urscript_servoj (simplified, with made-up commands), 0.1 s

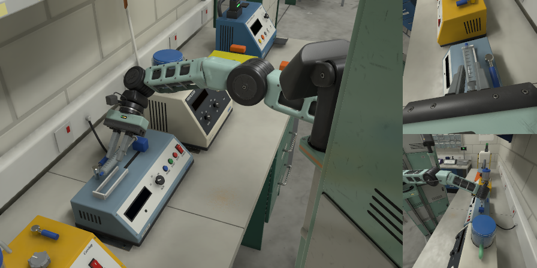R joints -37 76 9 34 42 80 73, 654 451 179, -54 55 -64, 72 70 0, 20. Torso joints 825. Camera -237 578 862, 75 -33 -58, -40 -92 0
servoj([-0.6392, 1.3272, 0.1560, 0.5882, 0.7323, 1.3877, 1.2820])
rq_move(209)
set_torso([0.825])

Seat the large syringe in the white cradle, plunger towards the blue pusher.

servoj([-0.6460, 1.3478, 0.1569, 0.5427, 0.7316, 1.4026, 1.2967])
rq_move(227)
